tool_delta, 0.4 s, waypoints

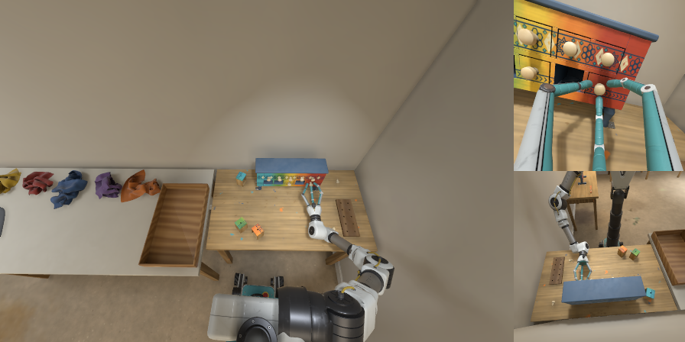R 333 1115 618, 3 1 100, 96 26 -3, 33, tips 0 -23 199, 20 12 199, -20 11 199. Base. Camera 2040, 0 84 55, 100 1 0

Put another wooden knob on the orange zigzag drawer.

R501520455487478530501t500499500i500500500m500500500 B500500500
